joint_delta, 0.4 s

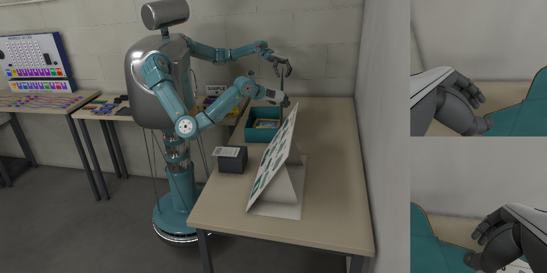R joints 36 34 -17 106 46 -67 58, 575 -196 242, 18 67 -72, 96 -27 0, 26, tips 15 26 124, 21 67 125, 4 67 125. L joints 53 42 -37 88 70 -53 44, 613 195 241, 6 -70 -72, -100 -8 0, 26, tips 15 -26 124, 21 -68 125, 4 -67 125. Torso joints 345. Base. Camera 522 -1514 811, -19 86 -47, 98 15 -12

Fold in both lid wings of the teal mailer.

R495483487487480516498492t500505500i500496500m500495500 L492484491498477511512491t500494500i500504500m500505500
